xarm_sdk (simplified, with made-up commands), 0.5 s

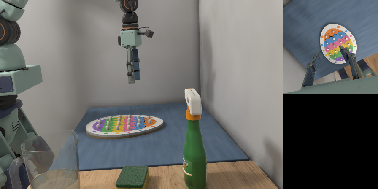R 509 49 202, 0 0 -100, -25 -97 0, 70. Base. Camera 542 -1088 373, -1 98 -21, 100 -1 -6
arm.set_servo_cartesian([509.3, 49.5, 202.4, 179.9, -0.2, -14.3])
arm.set_gripper_position(429)
base.move(0.0, 0.0, 0.0)

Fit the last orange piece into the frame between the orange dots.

finish()
